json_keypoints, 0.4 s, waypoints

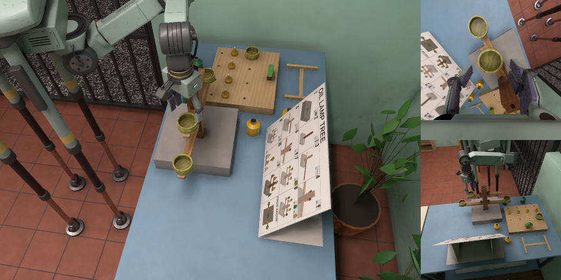R 539 -324 303, 0 0 -100, -65 76 0, 74. Base. Camera 518 -952 1033, 8 57 -82, 98 -18 -4
{"arm": {"points": [538.7, -324.2, 422.6, 569.3, -359.9, 302.7, 508.3, -288.8, 302.6]}, "base": [0.0, 0.0, 0.000]}

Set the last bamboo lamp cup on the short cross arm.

{"arm": {"points": [578.0, -257.3, 469.8, 609.1, -292.8, 349.6, 547.0, -220.3, 350.0]}, "base": [-0.4, 1.0, 0.000]}
